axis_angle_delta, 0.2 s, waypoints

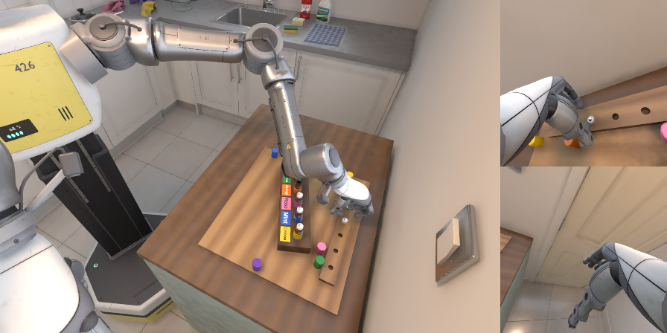R 661 -26 327, 0 0 -100, 100 0 0, 104, tips 9 -10 133, 25 112 135, 7 113 135, -11 113 131. L 711 553 48, 3 3 -100, -73 -69 -4, 17, tips 16 -27 122, 17 -74 123, 7 -47 80, -11 -44 71. Base. Camera 843 67 699, -52 44 -73, 64 77 0

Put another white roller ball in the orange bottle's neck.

right position: 0.0 0.0 0.0; rotation: -0.39 0.92 0.01 0.1
left position: -0.1 -0.1 -0.6; gripper: 1.8; thumb: 0.0 0.0 0.0; index: 0.0 -0.1 0.0; middle: 0.0 0.0 0.0; ring: 0.0 0.0 0.1
base: 0.0 0.0 0.0
